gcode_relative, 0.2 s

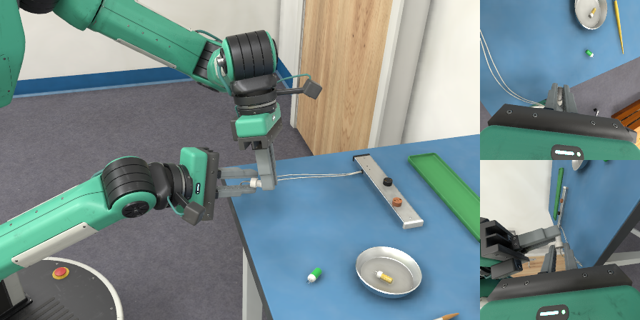R 563 280 85, 38 89 -27, 16 -35 -92, 16. L 596 295 94, 32 -11 -94, 39 -89 24, 11. Camera 1003 -266 610, -53 63 -57, 76 64 0

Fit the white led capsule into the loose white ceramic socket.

T1 G91 G1 X0.5 Y0.0 Z0.5 A0.0 B0.0 C0.0 S26.2
T2 G91 G1 X0.0 Y0.0 Z0.0 A0.0 B0.0 C0.0 S8.0
